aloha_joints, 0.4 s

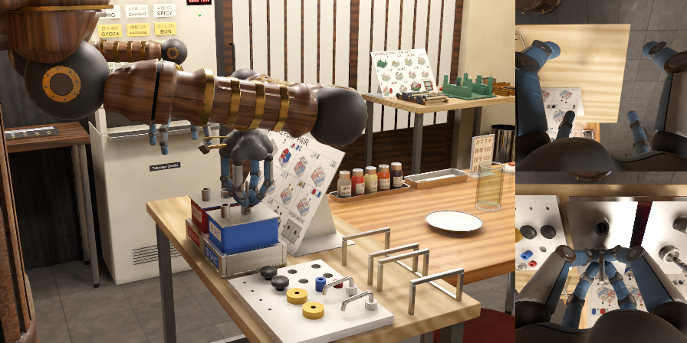R joints 17 79 -93 112 79 -91 50, 522 91 151, 0 0 -100, 71 71 0, 16, tips 0 -18 178, 18 0 178, 0 18 178, -17 0 178. L joints 93 87 -93 116 86 -88 -23, 498 570 194, 1 -1 -100, -70 71 -1, 176, tips 0 98 179, 97 0 179, 0 -98 179, -98 0 179. Torso joints 323. Base. Camera -26 -1191 639, 39 87 -29, 91 -42 -2
[1.631, 1.517, -1.626, 2.017, 1.506, -1.530, -0.408, 0.90, 0.000, 0.098, 0.179, 0.097, 0.000, 0.179, 0.000, -0.098, 0.179, -0.098, 0.000, 0.179, 0.291, 1.385, -1.623, 1.946, 1.374, -1.586, 0.874, 0.08, 0.000, -0.018, 0.178, 0.018, 0.000, 0.178, 0.000, 0.018, 0.178, -0.017, 0.000, 0.178, 0.323, 0.000, 0.000, 0.000]

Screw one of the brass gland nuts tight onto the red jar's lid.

[1.632, 1.517, -1.627, 2.017, 1.506, -1.530, -0.408, 0.90, 0.000, 0.098, 0.179, 0.098, 0.000, 0.179, 0.001, -0.098, 0.179, -0.098, 0.001, 0.179, 0.290, 1.392, -1.612, 1.949, 1.385, -1.594, 0.876, 0.12, 0.000, -0.021, 0.179, 0.021, 0.000, 0.179, 0.000, 0.021, 0.179, -0.022, 0.000, 0.179, 0.323, 0.000, 0.000, 0.000]
